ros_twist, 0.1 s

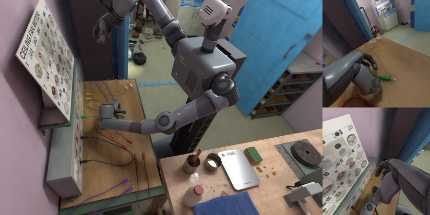R 514 -181 534, 49 19 -85, -9 -96 -26, 18, tips 18 22 108, 26 71 109, 6 44 75, -13 40 67. L 440 -171 31, -25 -1 -97, 33 94 -10, 13, tips 17 -26 108, 26 -66 109, 6 -44 75, -13 -40 67. Base. Camera 672 541 951, -42 -53 -74, -87 47 16

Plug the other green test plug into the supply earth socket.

right_twist: {linear: {x: 0.000, y: 0.000, z: 0.000}, angular: {x: 0.00, y: 0.00, z: 0.00}}
right_gripper: {position: 0.019}
right_thumb: {thumb_x: 0.000, thumb_y: 0.000, thumb_z: 0.000}
right_index: {index_x: 0.000, index_y: 0.000, index_z: 0.000}
right_middle: {middle_x: 0.000, middle_y: 0.000, middle_z: 0.000}
right_ring: {ring_x: 0.000, ring_y: 0.000, ring_z: 0.000}
left_twist: {linear: {x: -0.007, y: -0.006, z: -0.051}, angular: {x: 0.00, y: -0.01, z: 0.04}}
left_gripper: {position: 0.009}
left_thumb: {thumb_x: 0.000, thumb_y: 0.000, thumb_z: 0.000}
left_index: {index_x: -0.002, index_y: 0.018, index_z: 0.000}
left_middle: {middle_x: 0.000, middle_y: 0.000, middle_z: 0.000}
left_ring: {ring_x: 0.000, ring_y: 0.000, ring_z: 0.000}
cmd_vel: {linear: {x: 0.000, y: 0.000}, angular: {z: 0.00}}
